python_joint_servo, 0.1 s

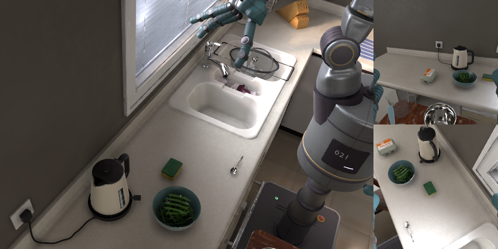R joints 74 -30 -19 145 53 40 -17, 197 -606 573, 61 -29 -73, -47 -88 -4, 202, tips 0 -120 232, 37 164 207, 0 116 235, -37 164 207. L joints 29 38 0 122 76 71 -80, 609 97 478, 36 -93 -7, -93 -36 -5, 202, tips 0 120 232, 37 -117 234, 0 -117 234, -37 -117 234. Torso joints 408. Camera 1374 -237 1342, -66 -26 -70, -45 89 10
right.servo_j([1.286, -0.523, -0.337, 2.523, 0.932, 0.697, -0.298])
right.gripper.move(0.202)
right.move_thumb(0.000, -0.120, 0.232)
right.move_index(0.037, 0.164, 0.207)
right.move_middle(0.000, 0.116, 0.235)
right.move_ring(-0.037, 0.164, 0.207)
left.servo_j([0.511, 0.664, -0.005, 2.134, 1.329, 1.241, -1.394])
left.gripper.move(0.202)
left.move_thumb(0.000, 0.120, 0.232)
left.move_index(0.037, -0.117, 0.234)
left.move_middle(0.000, -0.117, 0.234)
left.move_ring(-0.037, -0.117, 0.234)
torso.move(0.408)

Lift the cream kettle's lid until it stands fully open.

right.servo_j([1.282, -0.517, -0.334, 2.520, 0.936, 0.694, -0.297])
right.gripper.move(0.201)
right.move_thumb(0.000, -0.114, 0.232)
right.move_index(0.037, 0.164, 0.206)
right.move_middle(0.000, 0.110, 0.235)
right.move_ring(-0.037, 0.164, 0.206)
